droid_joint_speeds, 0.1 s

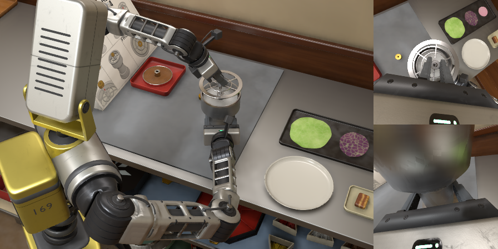R joints 58 10 -87 67 -137 -5 18, 552 159 82, 47 87 -17, 88 -47 0, 74. L joints 105 43 -97 103 -107 70 58, 553 157 248, 56 -7 -83, -12 -99 0, 20. Torso joints 424. Base. Camera -73 -859 1250, 31 63 -71, 88 -47 -3

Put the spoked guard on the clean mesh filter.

[0.00, 0.00, 0.00, 0.00, 0.00, 0.00, 0.00, 0.41, -0.08, 0.03, -0.03, 0.04, -0.09, -0.06, 0.04, 1.00, 0.000, 0.000, 0.000, 0.00]
